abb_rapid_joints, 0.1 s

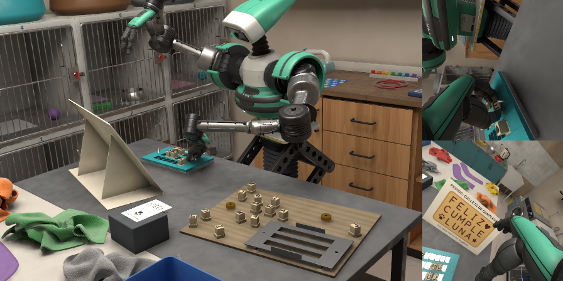R joints 127 38 -68 94 -96 107 -127, 479 -131 424, 0 0 -100, 100 0 0, 96, tips 15 -12 123, 21 106 124, 4 106 125, -13 107 122, -28 104 102. L joints 79 46 -81 103 126 -71 -130, 402 18 42, 17 -60 -78, 96 29 -2, 16, tips 15 -31 124, 24 -61 125, 6 -62 125, -10 -41 65, -22 -39 59. Torso joints 223. Base. Camera 1272 1498 667, -52 -80 -32, -83 56 -6
T_ROB_R: MoveAbsJ [127.2,38.3,-67.8,93.9,-95.6,107.3,-126.6], vmax, fine, tool0;
T_ROB_R: g_MoveTo 96.0;
T_ROB_R: Set_thumb [14.9,-12.0,123.1];
T_ROB_R: Set_index [21.1,105.6,124.2];
T_ROB_R: Set_middle [3.9,106.3,125.3];
T_ROB_R: Set_ring [-12.5,106.7,121.6];
T_ROB_R: Set_little [-28.2,104.4,102.2];
T_ROB_L: MoveAbsJ [79.4,45.9,-81.0,102.8,126.4,-71.4,-129.7], vmax, fine, tool0;
T_ROB_L: g_MoveTo 15.9;
T_ROB_L: Set_thumb [14.9,-30.6,124.5];
T_ROB_L: Set_index [23.7,-61.5,125.4];
T_ROB_L: Set_middle [6.2,-61.5,124.6];
T_ROB_L: Set_ring [-9.9,-40.5,64.9];
T_ROB_L: Set_little [-21.5,-39.3,58.7];
Set_torso [223.0];
Set_base [0.0,0.0,0.0];

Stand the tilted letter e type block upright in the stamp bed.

T_ROB_R: MoveAbsJ [127.3,38.3,-67.8,93.8,-95.6,107.3,-126.6], vmax, fine, tool0;
T_ROB_L: MoveAbsJ [79.3,45.9,-81.1,102.8,126.3,-71.4,-129.7], vmax, fine, tool0;
T_ROB_L: g_MoveTo 0.1;
T_ROB_L: Set_thumb [16.9,-46.8,118.8];
T_ROB_L: Set_index [22.7,-53.0,122.5];
T_ROB_L: Set_middle [6.2,-54.4,122.0];
T_ROB_L: Set_ring [-9.9,-40.4,61.9];
T_ROB_L: Set_little [-20.4,-39.7,55.8];
